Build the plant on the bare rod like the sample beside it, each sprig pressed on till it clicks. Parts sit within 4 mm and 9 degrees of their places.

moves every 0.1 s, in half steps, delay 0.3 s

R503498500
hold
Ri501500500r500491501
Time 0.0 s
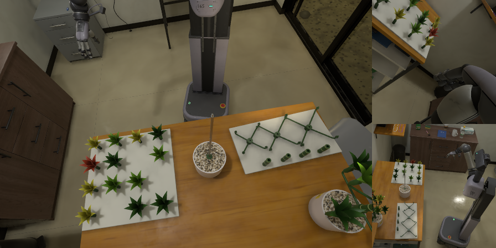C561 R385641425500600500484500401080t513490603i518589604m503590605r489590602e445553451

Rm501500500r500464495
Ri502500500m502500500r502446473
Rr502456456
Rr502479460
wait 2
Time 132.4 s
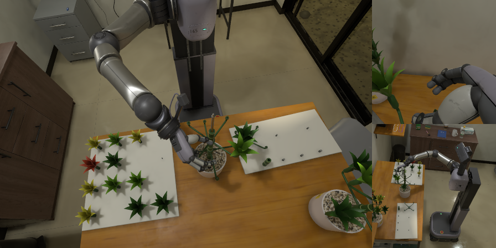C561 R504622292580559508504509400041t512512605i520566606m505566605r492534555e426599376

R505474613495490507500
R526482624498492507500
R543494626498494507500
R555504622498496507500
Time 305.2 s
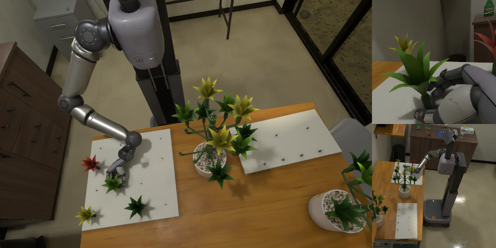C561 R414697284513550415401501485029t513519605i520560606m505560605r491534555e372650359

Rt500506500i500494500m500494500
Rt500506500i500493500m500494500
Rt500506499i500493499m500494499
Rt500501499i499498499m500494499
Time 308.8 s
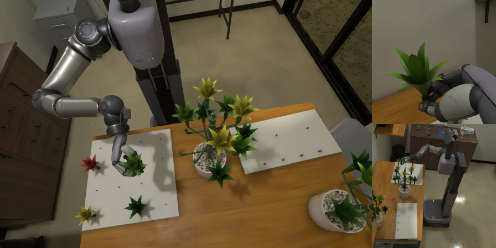C561 R461631285575552458449504414005t513531605i521548605m505549605r491536547e370626344

R612468506502466499500
R589482504500476500500
R566492499500486500500
R536500500500494500500
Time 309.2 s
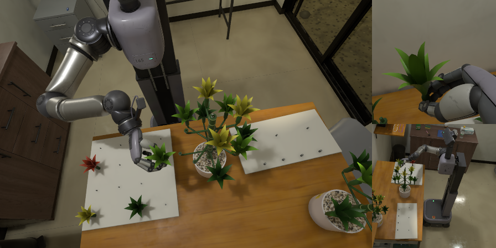C561 R479624287582553477470505405005t513531605i521548605m505549605r491536547e379624338

R516500500
hold
R501498502
hold
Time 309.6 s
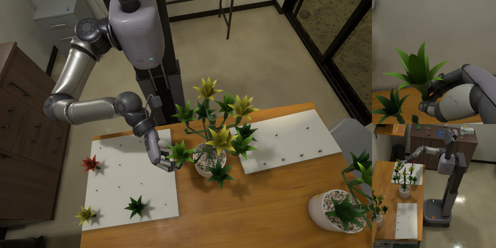C561 R489623287584553485478506403005t513531605i521548605m505549605r491536547e388623334

R504500502
R514502504
R525504509
R533506510
R533506510503500500500
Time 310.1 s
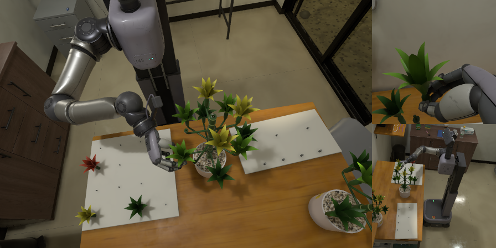C561 R490623287584552484478506403005t513531605i521548605m505549605r491536547e389623333

R523506507
R517506505
R508504504
hold
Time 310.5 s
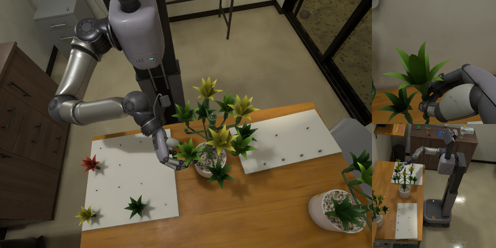C561 R495624288584553485478506403005t513530605i521548605m505549605r491536547e392623332

hold
hold
hold
Rt501512496i498493498
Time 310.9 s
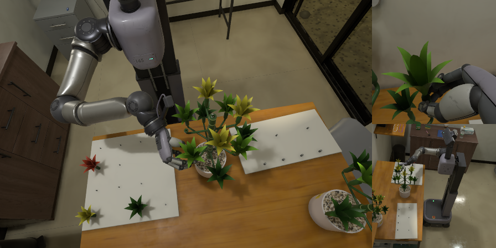C561 R496625289584553485478507403006t513530605i521548606m505549605r491536547e394623332

Re501506502
hold
R501498504
hold
hold
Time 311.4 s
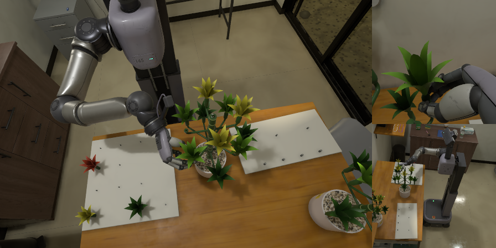C561 R496625289584553485478507403007t513530605i520549606m505549605r491536547e394624332

hold
R502502499
R502506499
R502508499
R501508502
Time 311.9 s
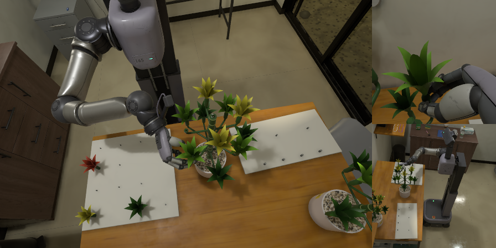C561 R496625289584553485478507403007t513530605i520549606m505549605r491536547e394624332

R501508502
R501510502
R501510502
R501510502
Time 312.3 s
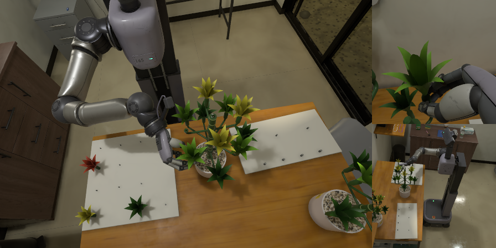C561 R496626289584553485478507403007t513530605i520549606m505549605r491536547e394625332

R501510502
R501510502
hold
R501504502
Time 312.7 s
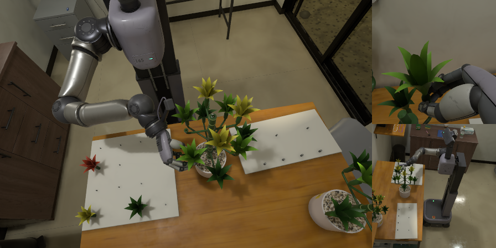C561 R496628288584553485478507403007t513530605i520549606m505549605r491536547e394625333

hold
R501500502
hold
R501500502t500514495i498491497
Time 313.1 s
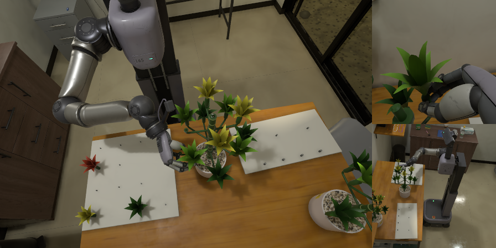C561 R496629288584553485478507403007t513530605i520549606m505549605r491536547e393626333

R500508500t501520492i498488495m500492496
R500518497t502521491
R499524496m499491496
R502524496
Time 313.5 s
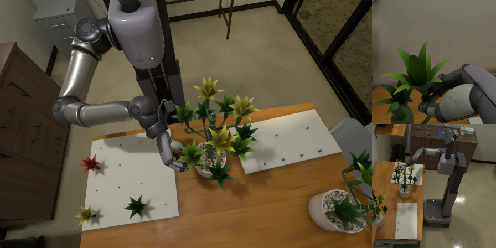C561 R496630288584553485478507403006t512530605i520548606m505549605r491536547e393626333

R502526496e499518506
R505528493
R503524495501500502500
Rt498521492m500493497
